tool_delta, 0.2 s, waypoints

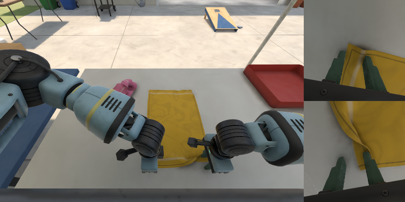R 209 505 120, 0 100 -4, 0 4 100, 32. L -8 505 121, 0 100 -4, -1 4 100, 32. Base. Head 0 50. Camera 527, 0 77 64, 100 0 0

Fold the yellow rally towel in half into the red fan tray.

R500484500510500500500 L500484500510500500500 B500500500 E498500
